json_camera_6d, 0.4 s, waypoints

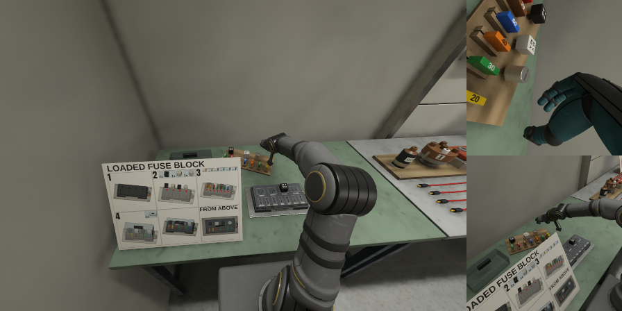R 187 -28 790, 48 33 81, -63 -51 58, 34, tips 13 16 105, 18 63 105, 3 62 105. Base. Camera 591, 0 -76 -66
{"arm": {"position": [0.187, -0.028, 0.790], "rotation": [-0.605, 0.796, 0.037, -0.632, -0.508, 0.585], "gripper": 0.034, "thumb": [0.013, 0.016, 0.105], "index": [0.018, 0.063, 0.105], "middle": [0.003, 0.062, 0.105]}, "base": [0.000, 0.000, 0.000]}

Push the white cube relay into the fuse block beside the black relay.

{"arm": {"position": [0.127, -0.035, 0.806], "rotation": [-0.319, 0.932, -0.170, -0.920, -0.261, 0.293], "gripper": 0.035, "thumb": [0.013, 0.016, 0.105], "index": [0.018, 0.063, 0.105], "middle": [0.003, 0.062, 0.105]}, "base": [0.000, 0.000, 0.000]}
